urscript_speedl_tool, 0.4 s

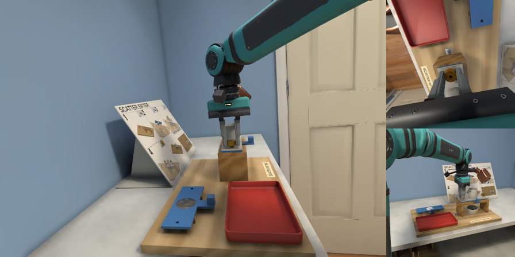R 94 145 591, 0 100 0, -99 0 16, 25. Camera 279, -2 16 99, 99 10 0

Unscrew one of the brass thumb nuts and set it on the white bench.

speedl(in_tool([0.000, 0.000, 0.000, -0.01, -0.01, -1.92]), a=5)
rq_move(220)
